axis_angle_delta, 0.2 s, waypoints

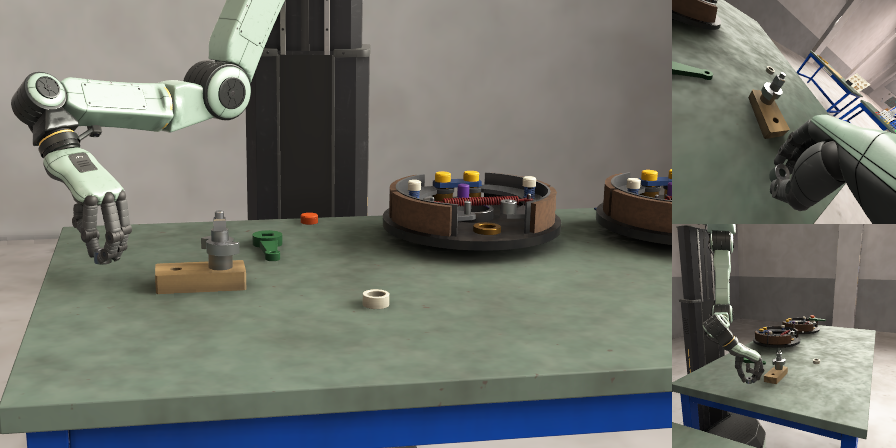R 507 -280 871, 0 -1 -100, 62 78 0, 19, tips 20 37 149, 31 76 150, 8 75 150, -13 49 71. Base. Camera 2111 190 1349, -96 -6 -26, -6 100 0

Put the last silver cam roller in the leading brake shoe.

position: -1.5 4.9 1.6; rotation: 0.00 -0.02 1.00 0.9; gripper: 0.3; thumb: 0.2 2.1 -0.7; index: -0.2 -0.9 -0.3; middle: 0.0 -0.9 -0.4; ring: 0.0 0.1 -0.3
base: 0.0 0.0 0.0
